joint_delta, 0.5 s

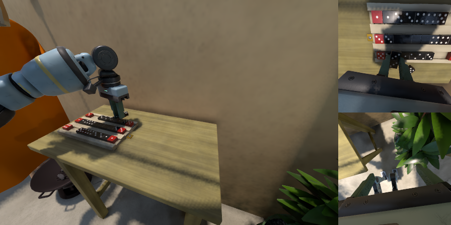R joints 161 43 -73 106 -61 115 -108, 484 -209 175, 0 0 -100, 0 -100 0, 110. L joints 151 57 -86 88 98 -106 25, 602 377 62, 0 0 -100, 14 99 0, 23. Torso joints 77. Base. Camera 313 35 297, 80 33 -50, 38 -92 0

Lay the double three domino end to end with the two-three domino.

R501500500499501501500500 L519574480395454483538477
